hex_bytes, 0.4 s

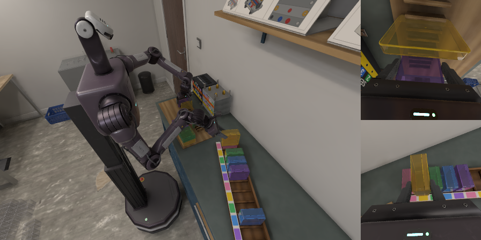R 182 733 644, 71 71 0, 1 0 -100, 41. L -59 872 1179, -16 92 37, -92 0 -39, 99. Base. Camera 943, -7 68 73, 100 10 0

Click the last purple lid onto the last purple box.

7FB809839800800800A8D7E28007BA80080080030E800800800
